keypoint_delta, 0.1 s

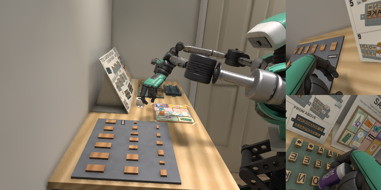R 139 329 1552, 4 100 -4, -95 5 32, 25, tips 15 25 125, 24 66 126, 7 64 125, -10 41 61, -22 40 55. L 51 355 1110, -1 100 0, 78 1 63, 29, tips 15 -25 125, 24 -69 126, 6 -69 125, -10 -40 66, -21 -39 59. Base. Camera 440, 2 28 96, 100 -6 0

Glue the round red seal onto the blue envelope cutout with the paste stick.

R500500500486501505515499495t502514497i499492498m500496498r500501498l500501498 L492500483505500502498500496t499500500i500500500m500500500r500500500l500500499
